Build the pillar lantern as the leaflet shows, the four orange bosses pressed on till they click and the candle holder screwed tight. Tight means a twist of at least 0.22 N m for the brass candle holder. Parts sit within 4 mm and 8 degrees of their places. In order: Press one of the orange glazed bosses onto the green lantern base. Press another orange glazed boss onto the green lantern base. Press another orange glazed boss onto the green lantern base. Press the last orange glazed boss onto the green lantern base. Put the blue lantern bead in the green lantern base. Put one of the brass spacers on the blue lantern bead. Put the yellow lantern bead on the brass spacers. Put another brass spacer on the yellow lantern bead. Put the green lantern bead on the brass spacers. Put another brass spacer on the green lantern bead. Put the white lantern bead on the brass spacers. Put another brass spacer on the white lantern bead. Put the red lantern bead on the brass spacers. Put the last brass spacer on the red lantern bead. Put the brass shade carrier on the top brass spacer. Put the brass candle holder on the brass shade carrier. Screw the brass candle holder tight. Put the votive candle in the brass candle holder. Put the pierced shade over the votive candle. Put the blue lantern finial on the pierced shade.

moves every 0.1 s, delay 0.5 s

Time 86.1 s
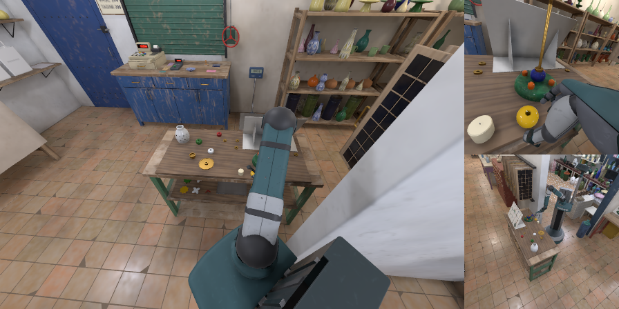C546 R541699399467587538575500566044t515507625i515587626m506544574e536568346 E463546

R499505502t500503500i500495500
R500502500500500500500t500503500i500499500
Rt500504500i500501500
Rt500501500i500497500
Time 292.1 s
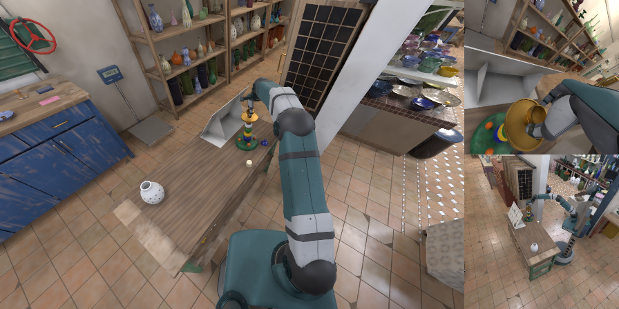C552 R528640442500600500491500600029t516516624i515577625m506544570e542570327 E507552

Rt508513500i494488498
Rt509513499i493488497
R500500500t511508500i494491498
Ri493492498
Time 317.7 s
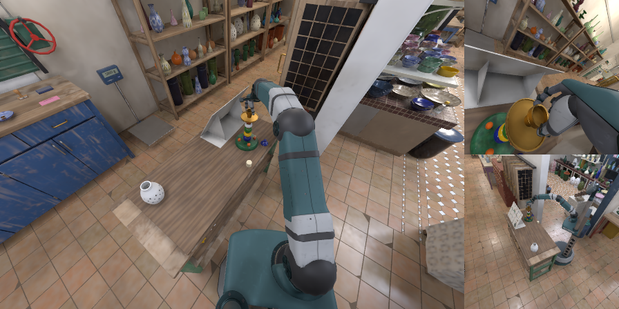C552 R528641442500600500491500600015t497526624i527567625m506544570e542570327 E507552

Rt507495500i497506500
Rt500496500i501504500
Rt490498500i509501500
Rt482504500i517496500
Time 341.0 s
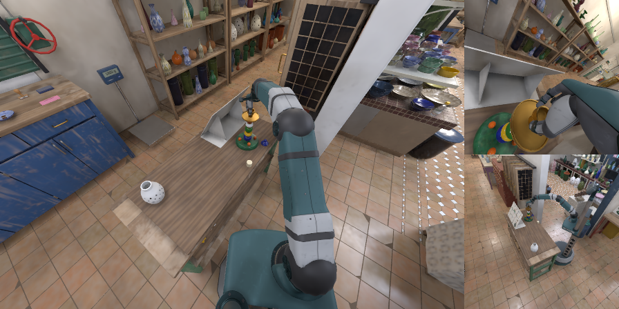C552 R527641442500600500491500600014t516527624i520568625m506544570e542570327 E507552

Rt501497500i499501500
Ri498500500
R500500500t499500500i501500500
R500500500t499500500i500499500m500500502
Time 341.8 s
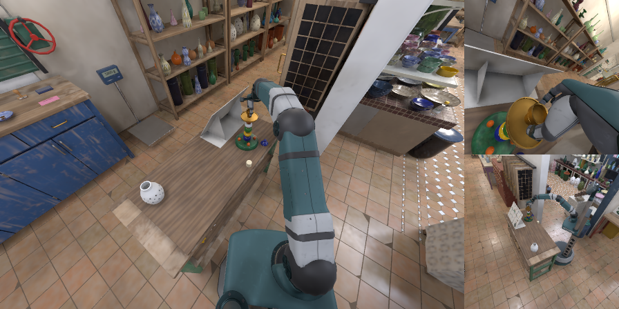C552 R528641442500600500492500600030t515516624i517579625m506544570e542570327 E507552

R500500502t500505500i500495500
Rt500505500i500495500
Rt500505500i500495500
Rt500504500i500499500
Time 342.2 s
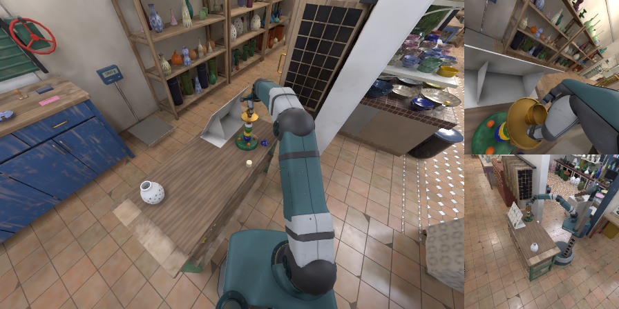C552 R528641442500600500492500600030t515516624i515579625m506543574e542570327 E507552

Rt500504500
Rt501506499i501492499m500500499
Rt501515497i502482497m500500497
Rt502524493i503474493
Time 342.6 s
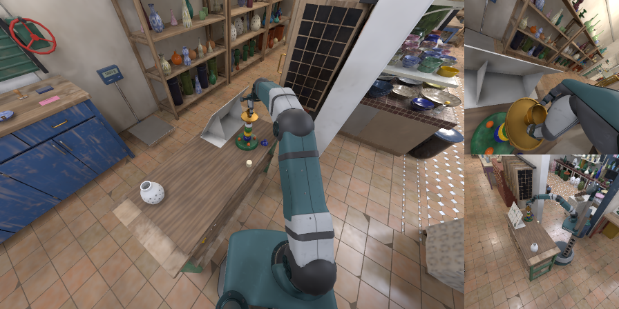C552 R528641442500600500492500600025t515520625i515576625m506543575e542571327 E507552

Rt502524493i503474493m500500497
Rt501526493i503473492m500500497
Rm500500497
Rm500500497
R501500500500501501500
R501500500500506504500m500500497
R502500500500511508500
R503500500500512509500m500500497
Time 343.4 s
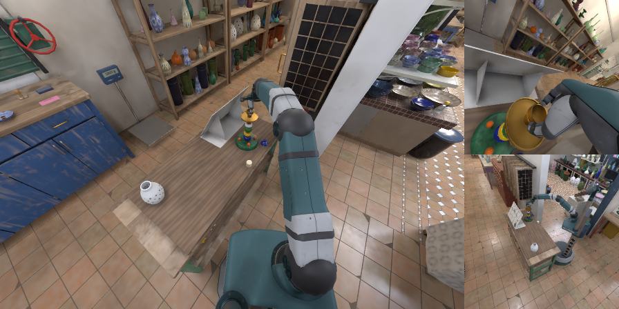C552 R529641442500600500492500600022t516522624i515574625m506543570e542571327 E507552

R503500499500512509500
R503500499501512509500
R503500499501511509500t507525493m500501499
R504500499501511508500
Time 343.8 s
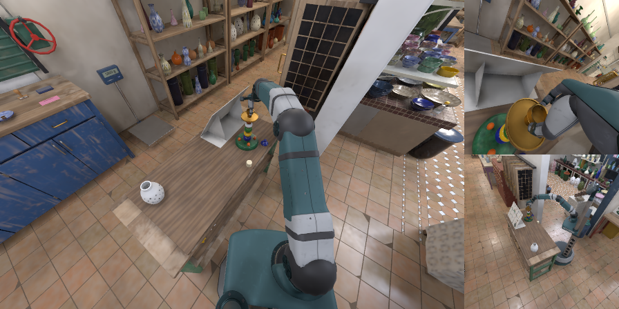C552 R528641442496600500498500600022t514522624i515573625m506543566e542571327 E507552

R503500499501509507500t510525493m500501499
R502500499501505504500
hold
hold
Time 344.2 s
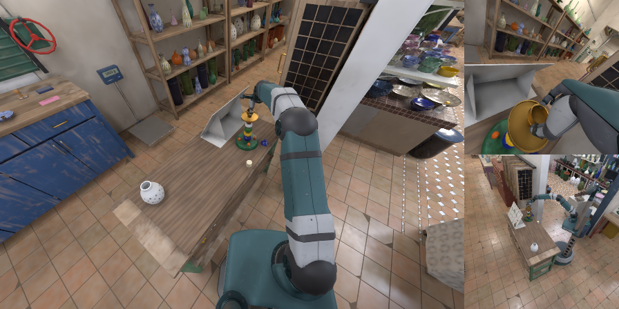C552 R528641442483598503516500599021t510522624i516573625m506543564e543569326 E507552

Rt507515497i501484496
Rt501503500i500497500
Rt500498500i500502500
R503500500t500496500i500503500
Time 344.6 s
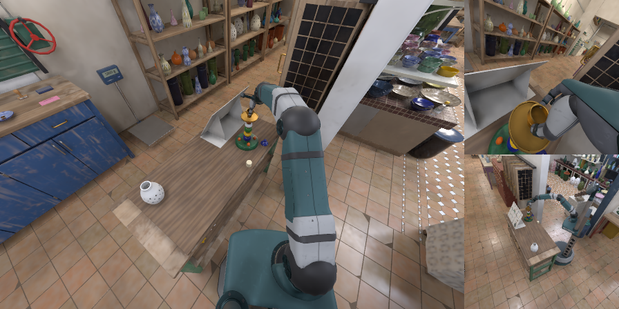C552 R528641442475597506525500597021t509523624i516573625m506545563e543568325 E507552

Rt501493500i500504500m500500502
Rt504494501i500504500m500499506
Ri499501500m500500506
Rt504499500m500500506
Rm500500505
Rm500499504
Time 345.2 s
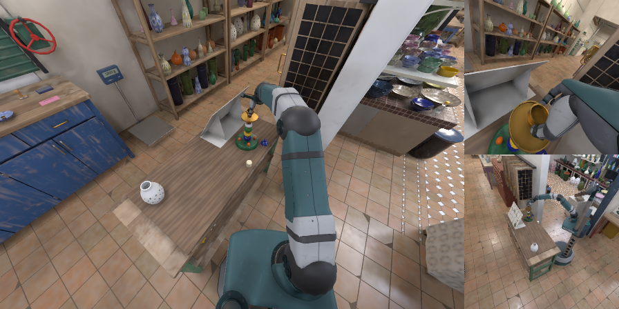C552 R529641442475597506525500597025t509520624i516576626m506545563e543567325 E507552

hold
Rt501500500
Rm500500501
R501498499
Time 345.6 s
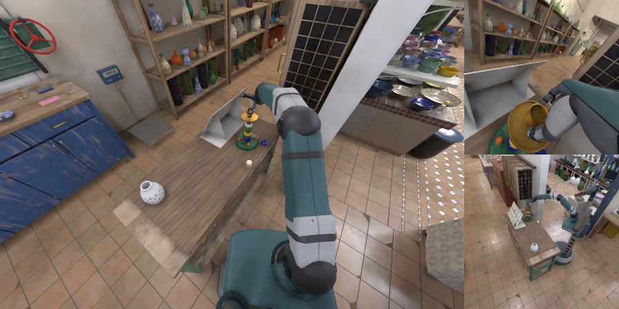C552 R529641442475597506526500597032t514515624i515579626m506544571e543567325 E507552

R503493498500501501500
R509488494501503501500
R518487486502505502500
R524493477502507503500
R525506468503509505500
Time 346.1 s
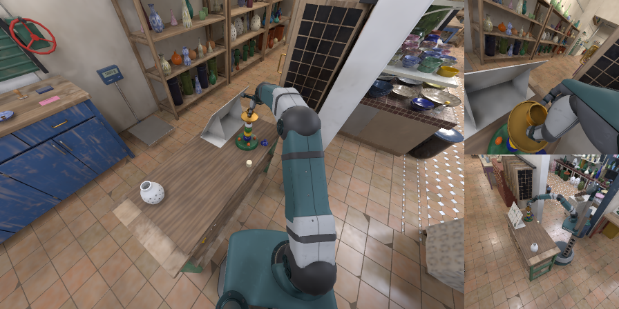C552 R529641442475597506526500597031t515515624i515578626m506543574e543567325 E507552

R519519464503509505500
R512529462502507505500
R505535463501505504500
R500537464501504504500
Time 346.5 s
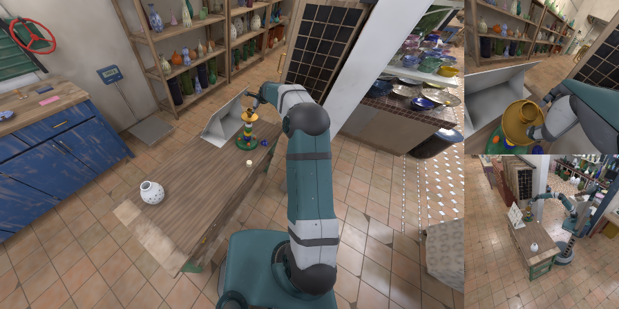C552 R534637438474596510531499595031t515515624i515578626m506543574e545562321 E507552

R497538466501504504500
R494540467501503504500
R493540468501502503500
R493541469500502503500
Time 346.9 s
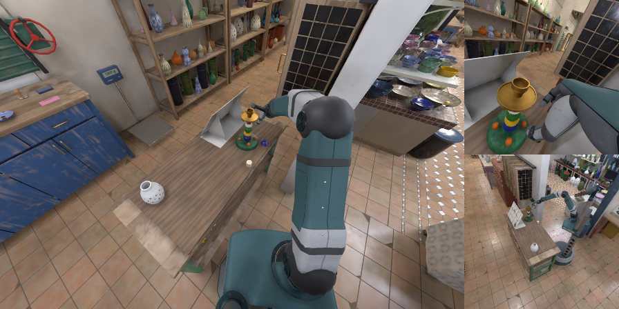C552 R541646423468593518542497591031t515515624i515578626m506543574e548553312 E507552

R493542470500502504500
R493542471501502504500
R493541472502502503500
R494539474501502503500
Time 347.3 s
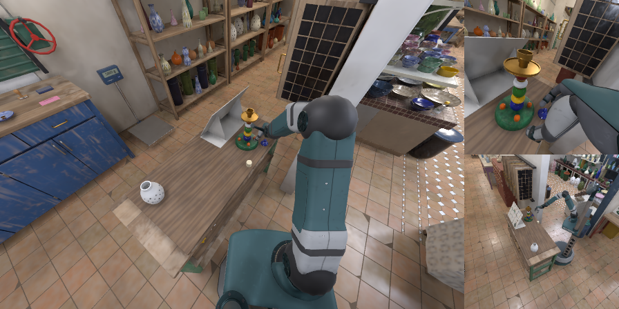C552 R539663408464591521547498588031t515515624i515578626m506543574e548551310 E507552

R495534478500501503500
R496525486500501502500
R498515493
hold
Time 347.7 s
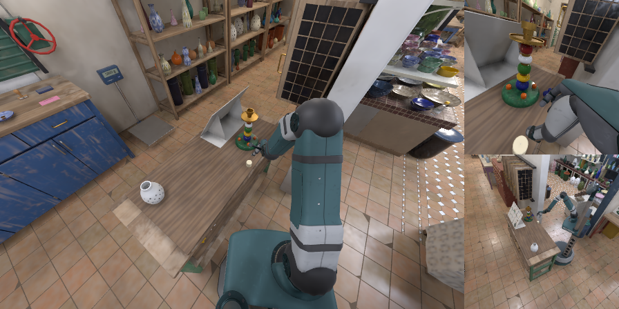C552 R536683394460588524550499586031t515515624i515578626m506543574e546558317 E507552

R500501499
hold
hold
R497504504500499500500
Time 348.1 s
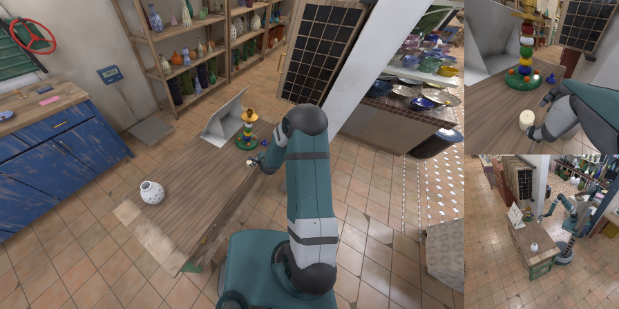C552 R534693387457587525552500586031t515515624i515578626m506543574e545564323 E507552

R494509508t500505500i500495500
R491513510500498500500
R491515510i500494500
R493514507501499500500t500504500i500494500
R496511504501499500500i500494500
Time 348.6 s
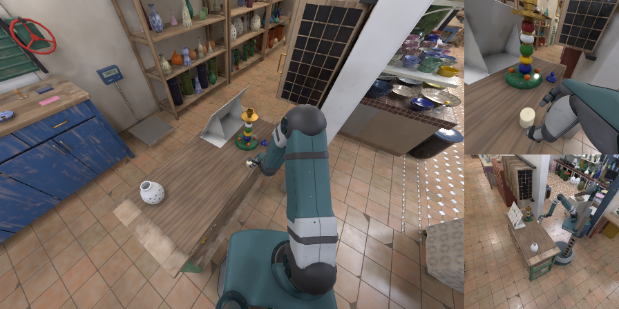C552 R534694387457587525551500586031t515515624i515578626m506543574e545566324 E507552

R499506501t500503500i500494500
Rt500499500i500498499
Rt500504500i501495499m500500499
Rt500509499i501492498m500500497
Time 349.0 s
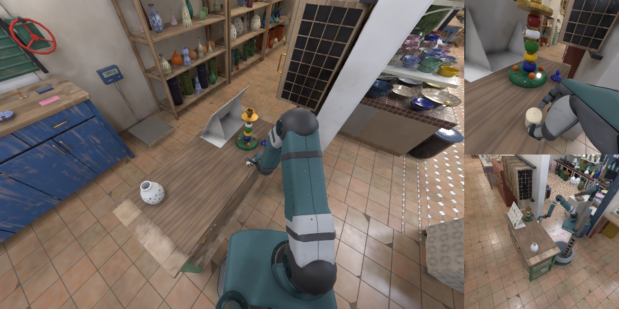C552 R531699391457587524550501587024t515519624i515573626m506543574e543570327 E507552

Rt500511498i501490498
Rm500500497
Rt501511498i502489498m500500497
Rm500500497
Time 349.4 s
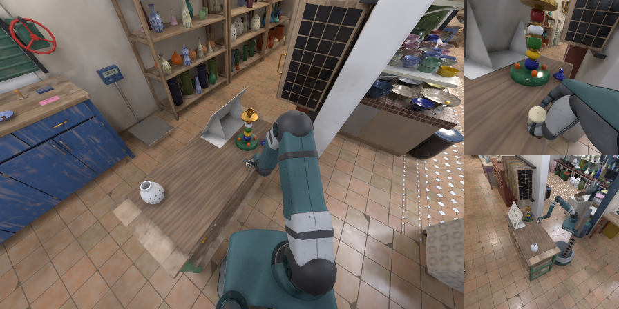C552 R529702392457587525549500587021t515520624i515569625m507543574e543573329 E507552

R500499500i501489497m500500497
R500493501
R501485503m500500497
R502471508
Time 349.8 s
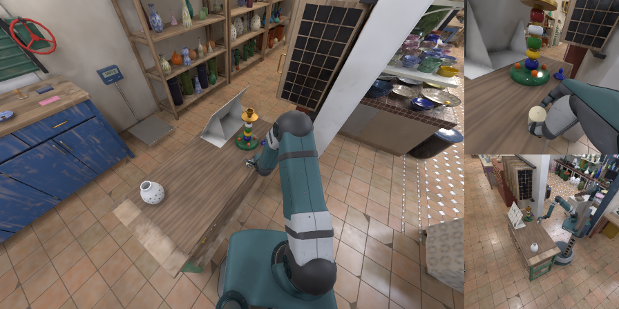C552 R530702392457587525549500587019t515522624i515568625m507543571e543573329 E507552

R502460512500501500500m500500497
R503453516
R503451519499501500500
R503450521i502490498m500501499
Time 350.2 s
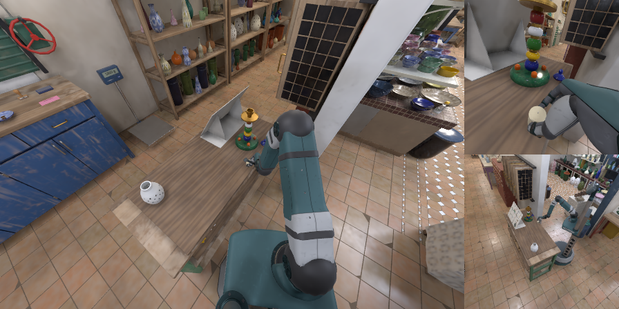C552 R530699392457587525549500587019t515522624i515567625m507544567e543571327 E507552

R504450521500501500500
R504450521
R504450520500501500500
R504451521
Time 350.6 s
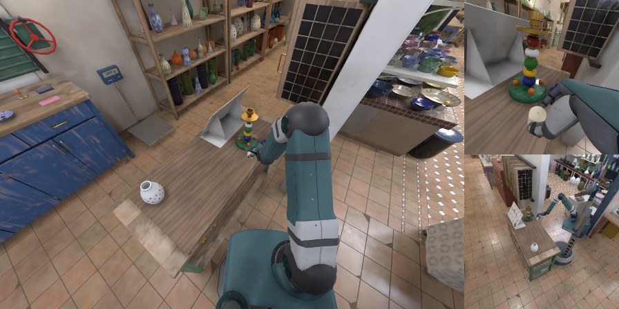C552 R531680399457587525550500587019t515522624i515567625m507544564e544559318 E507552

R504451522500501500500
R504452523
R505453525500501500500
R505456529
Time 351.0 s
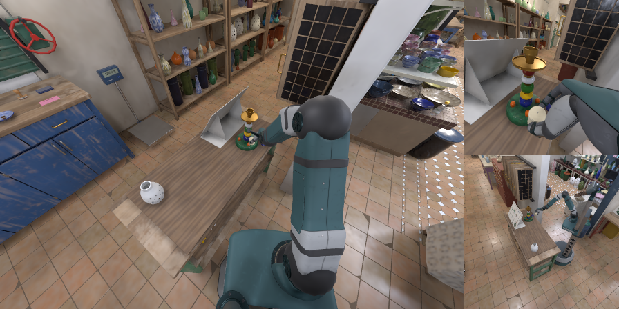C552 R532661407457587525551500586019t515522624i515568625m507544563e545552310 E507552

R506462532501501500500
R506477534501501500500
R506492532
R505504524500501500500
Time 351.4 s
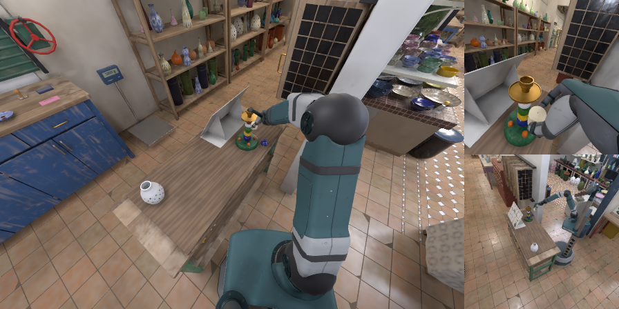C552 R534640417458587526552500585019t515522624i515568625m507544563e546547304 E507552

R503509513
R502507505
R501503501
hold
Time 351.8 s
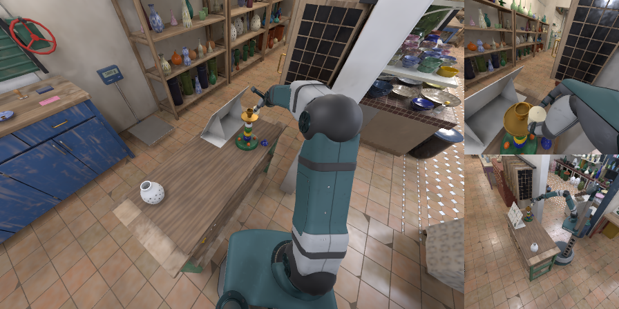C552 R537627432458587526554500584019t515522624i515568625m507544563e547551310 E507552

hold
R495500504
R490501509500499500500
R485502513500498500500
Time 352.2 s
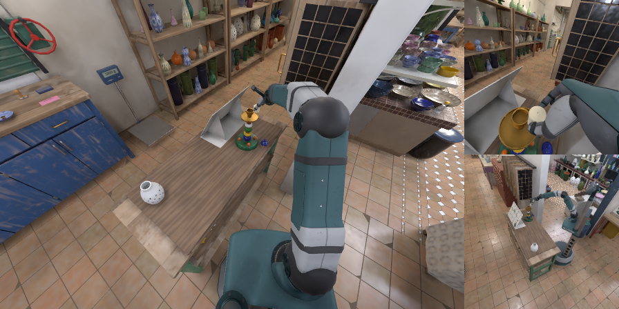C552 R537630436458587527554500584019t515522624i515568625m507544563e547554313 E507552

R483503514500497500500
R486504511
R492505507501499500500
R497505503
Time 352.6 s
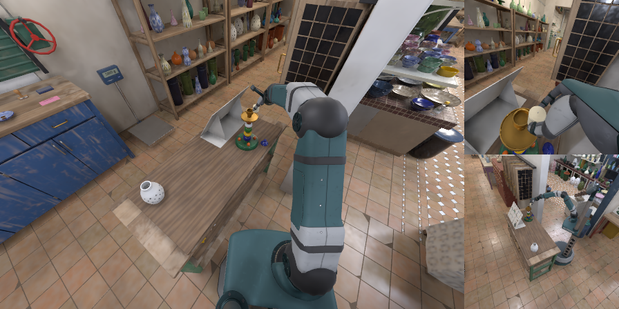C552 R536630437458587527554500584019t515522624i515568625m507544563e547555314 E507552

R499505501
R500508500
R500510500
R500509500
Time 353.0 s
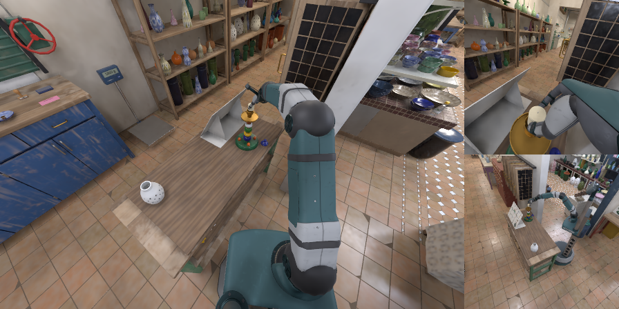C552 R530631442457587525551500586019t515522624i515568625m507544563e545559318 E507552

R500506499t501508498i501492498
Rt500503500i500497500
Rt500499500i500501500
Rt500497500i500503500
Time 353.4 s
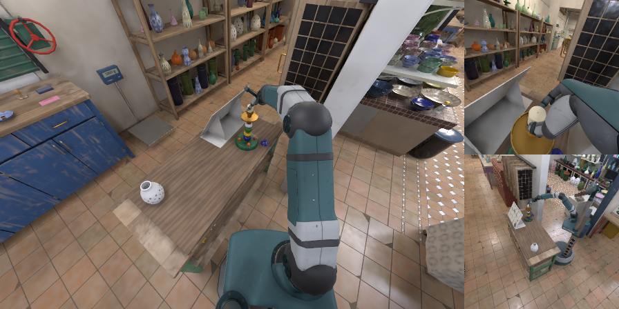C552 R529634443457587526551500586019t515522624i515568625m507544563e545561320 E507552

Rt500495500i500505500
Rt500493500i500510500m500499505
Rt500497500i500507500m500500506
Rm500500506
Rm500500506
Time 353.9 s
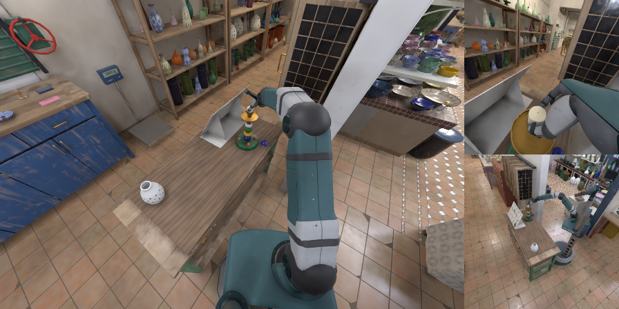C552 R529637443457587526551500586021t515521625i515569626m507544563e545561320 E507552

hold
Rm499500503
hold
Rm500500501
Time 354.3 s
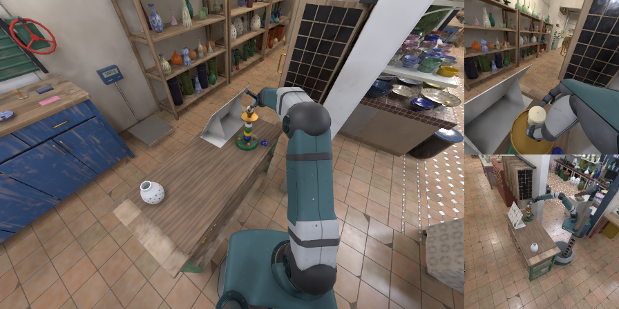C552 R529637443457587526551500586031t515515624i515578626m507544568e544561320 E507552

hold
hold
R502493499t500489500i500511500
R502485497t500488500i500512500
R495477493500498499500
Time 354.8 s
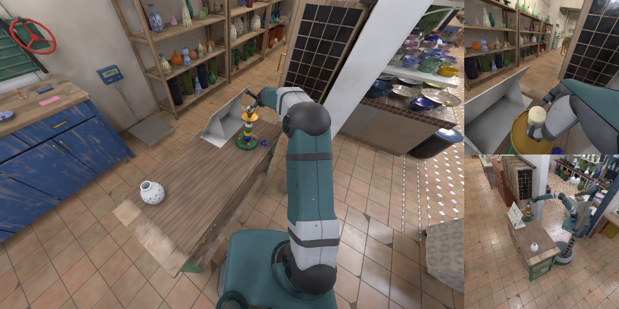C552 R529637443457587526551500586030t515516624i515578626m506544574e545561320 E507552

R485473489501495497500
R471479483501492496500
R460489476500490496500
R455498472500489496500
R454504470499489497500
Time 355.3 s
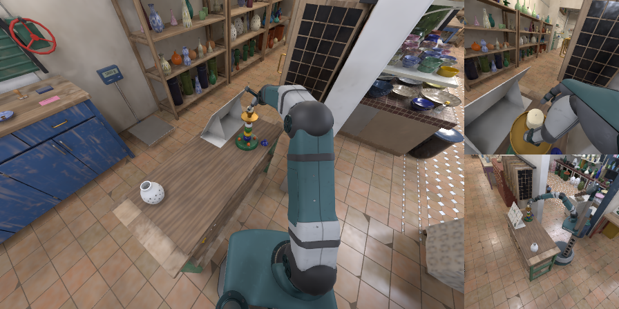C552 R530632442457587526551500586045t515506625i515588626m506544574e545560319 E507552

R455508468499489497500
R455511468499489497500
R455512468499489497500
R456513468499488497500
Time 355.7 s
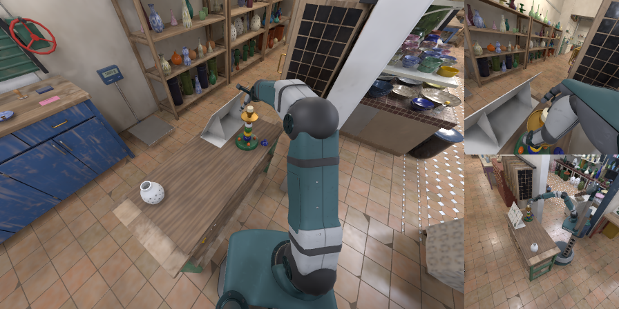C552 R517625433459589521539496592048t515503624i515590626m506544574e541554312 E507552

R457514467499488497500
R457514467499488497500
R456514467499488497500
R456514467499488497500
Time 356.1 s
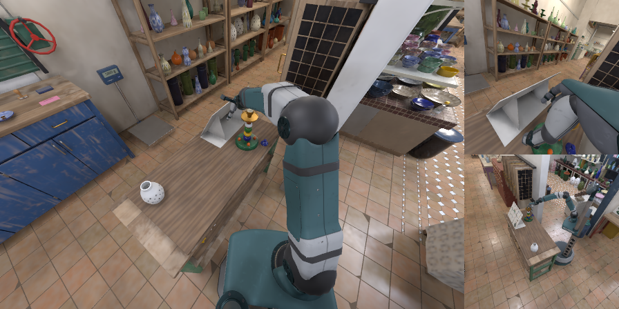C552 R495630418461591513521495598048t515503624i515590626m506544574e535548304 E507552

R456514466499488497500
R456514466500488497500
R457514467500488497500
R457515467500488497500
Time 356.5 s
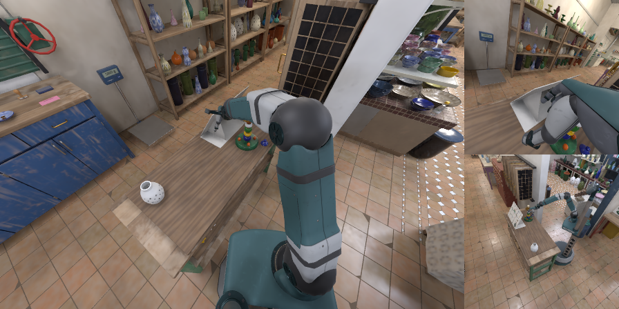C552 R480635405463593506505495600048t515503624i515590626m506544574e531547301 E507552

R456514466500487497500
R456514466500487497500
R456514466500488497500
R456514466500488497500
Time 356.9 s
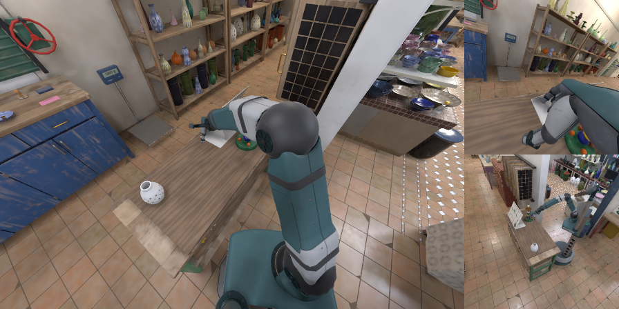C552 R462641391467595500487496599048t515503624i515590626m506544574e524547298 E507552

R457515466500488497500
R457514466501488498500
R457515465501488498500
R457515466501487497500
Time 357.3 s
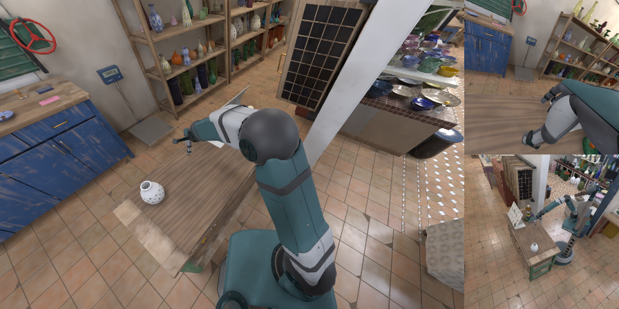C552 R444648377473596494468497595048t515503624i515590626m506544574e517549297 E507552

R457515466501488497500
R458516466501488498500
R460516467501489498500
R463515470501490498500
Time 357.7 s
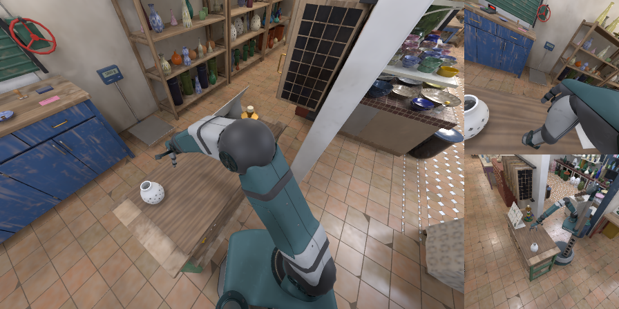C552 R423655361479597490449498586048t515503624i515590626m506544574e506554295 E507552

R473512478501493499500
R484508486500496500500
R493504492500498500500
hold
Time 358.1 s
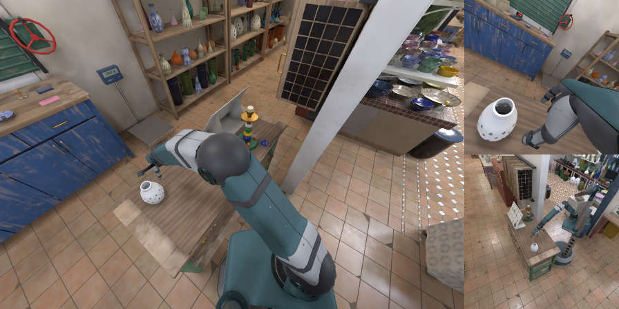C552 R408661349485598488435500576048t515503624i515590626m506544574e498559293 E507552

hold
hold
Rt500499500i500501500m500500501
Rt500496500i501505500m499501512
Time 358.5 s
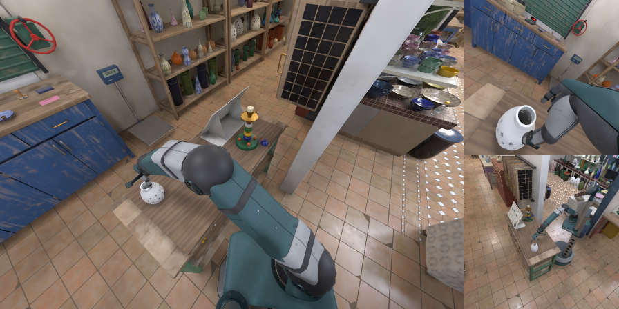C552 R398666340488599487428500570048t515503624i515590626m506544574e490565291 E507552

Rt500491500i504511500m498509532
Rt500487499i505513499m498538546
Rt500489498i505509498m499559535
Rt500494499m500543517
Rm500524501
Rt500499500m500511499
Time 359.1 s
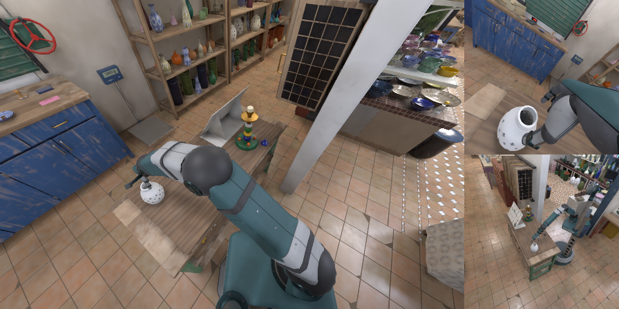C552 R398666340488599487428500570051t515502624i515592626m506543578e490566291 E507552

hold
Rm500504500
R499501500t500512501i500491500m500487500
R498503500m500487500
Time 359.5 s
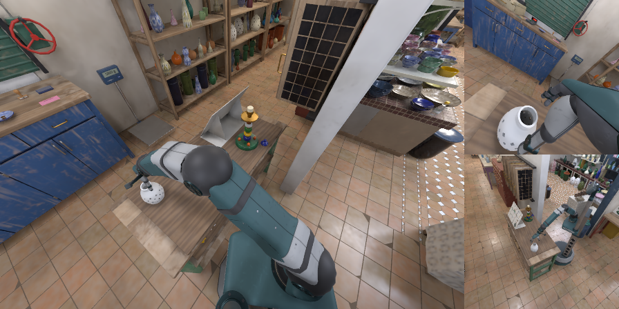C552 R398666340488599487428500570096t515488623i521602625m504597626e490566291 E507552

R496506499t500514500i500491499m500488500
R495508499500499500500t500507500i500493499
R495510499t500507500i500496500m500495500
R495511499t500503500i500499500m500499500
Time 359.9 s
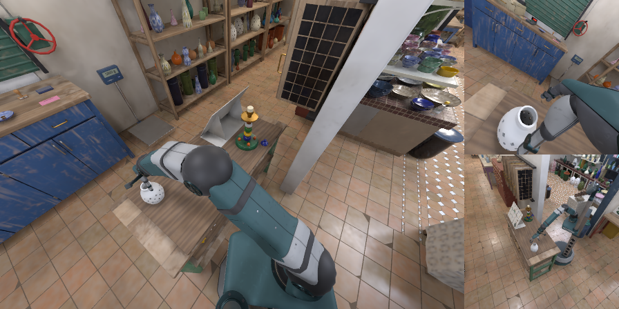C552 R398666340488599487428500570096t515488623i521601626m504605625e490566291 E507552

R496512499t500508500i500497500m500498500
R497512499t500501500i500498500m500497500
R497510499t500506500i500496500
R499509499t500498500i500501500
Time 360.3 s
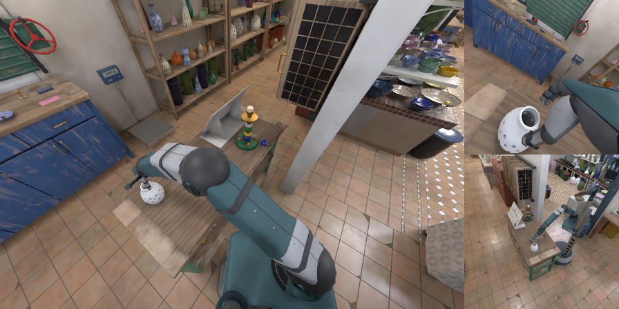C552 R396669340489599487428500569071t515504624i521588625m504591625e488569292 E507552

R500508500i500501500
R500506500
R500503500
hold
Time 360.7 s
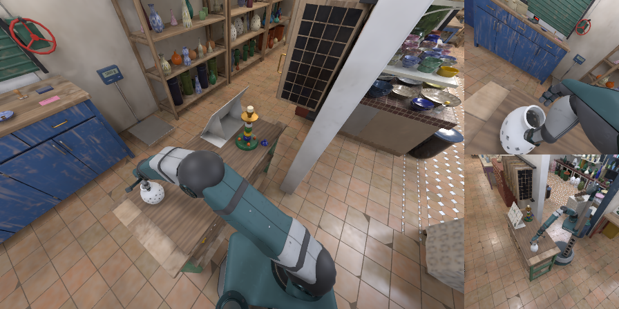C552 R394674340488598487428500569063t515509624i521586625m504588625e486571292 E507552

Rt500506500i500495500m500495500
hold
Ri500495500m500495500
Rt500504500i500495500m500495500
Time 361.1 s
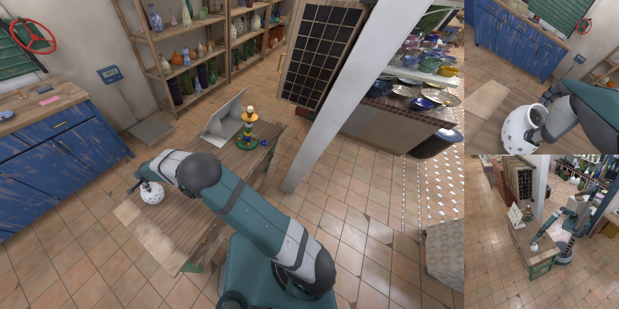C552 R394677339488598487427500569063t515508624i521586625m504587625e485573293 E507552

Rt500504500i500495500m500495500
Rt500504500i500495500m500495500
R500500500t500499500i500495500m500495500
Rt500504500i500497500m500499500
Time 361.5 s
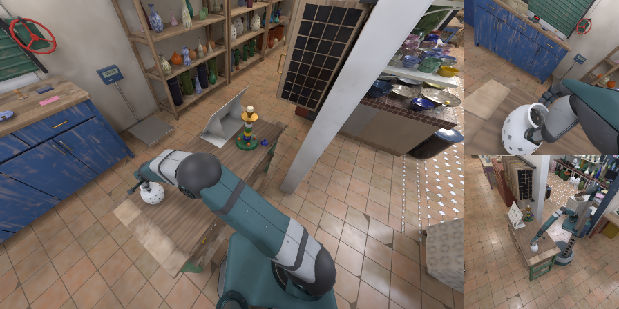C552 R394677339488598487427500569056t515512624i521583625m504583625e485574293 E507552

Rt501515498i500492499m500497499
Rt502526495i499486497m500494498
Rt502527494i499484496m500492497
Rt502527494i499482496m500490498
